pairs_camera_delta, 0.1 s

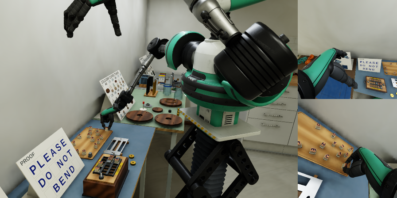R -243 164 1287, -7 95 31, -97 -14 21, 2, tips 15 35 125, 15 60 126, 7 44 69, -10 40 61, -21 39 55. L -135 -172 557, -17 78 60, 94 -5 34, 96, tips 15 12 123, 21 -106 124, 4 -106 125, -13 -107 122, -28 -104 102. Base. Camera 611, 6 -95 -31

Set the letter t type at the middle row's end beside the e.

R: position x=-5 y=-18 z=-36 rotation rx=+1.6 ry=-4.7 rz=-1.1 grip=-2 thumb thumb_x=+1 thumb_y=+13 thumb_z=-4 index index_x=+2 index_y=-12 index_z=-4 middle middle_x=+0 middle_y=+0 middle_z=-3 ring ring_x=+0 ring_y=+1 ring_z=-3 little little_x=+0 little_y=+0 little_z=-1 | L: position x=+0 y=+0 z=+0 | base forward=+0 left=+0 turn_left=+0.0
